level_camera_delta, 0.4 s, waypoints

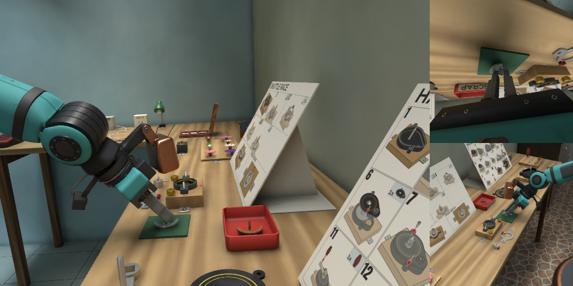R -113 253 568, 52 79 31, -51 0 86, 11. Camera 284, -1 20 98, 100 5 0

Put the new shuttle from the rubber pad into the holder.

R500500500500500500489
